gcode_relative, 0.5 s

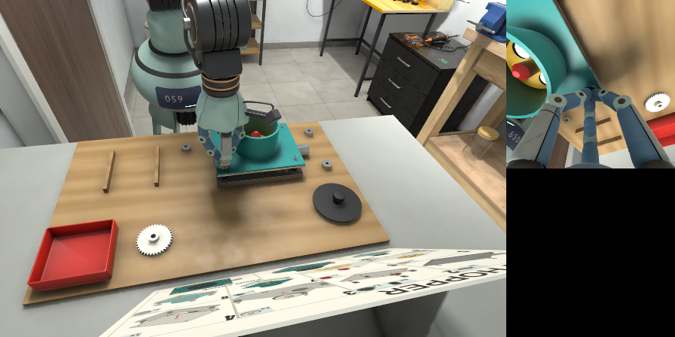R 500 117 84, 1 0 -100, 58 -82 0, 0, tips 0 -6 146, 4 5 146, -8 3 146. Base. Camera 915 94 470, -69 14 -71, 15 99 5

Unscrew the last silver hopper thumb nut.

G91 G1 X0.3 Y0.9 Z-0.3 A-0.2 B-0.2 C64.2 S0.0
M100 (thumb) 0.0 1.3 0.7
M100 (index) -0.3 -1.2 -0.1
M100 (middle) 1.3 -0.5 -0.2
